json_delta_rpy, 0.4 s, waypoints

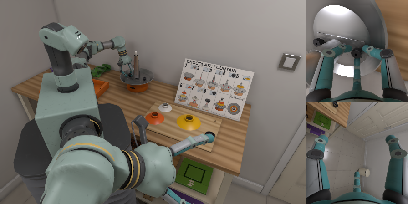R 258 -403 447, 80 19 -57, 46 -81 36, 142, tips 0 -82 147, 71 41 147, -71 41 147. L 371 680 95, 19 -18 -96, -97 10 -21, 33, tips 0 25 147, 21 -11 146, -21 -12 146. Camera 103 -636 820, 26 76 -59, 95 -32 0

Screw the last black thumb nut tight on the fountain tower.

{"right": {"position": {"x": 0.2, "y": -0.1, "z": -0.1}}, "left": {"position": {"x": 0.5, "y": -0.2, "z": 0.1}, "rotation": {"roll": 6.1, "pitch": -3.5, "yaw": -26.5}, "grip": 0.06, "thumb": {"thumb_x": 0.0, "thumb_y": -8.7, "thumb_z": -0.8}, "index": {"index_x": -7.1, "index_y": 3.0, "index_z": -0.7}, "middle": {"middle_x": 6.8, "middle_y": 3.5, "middle_z": -0.9}}}
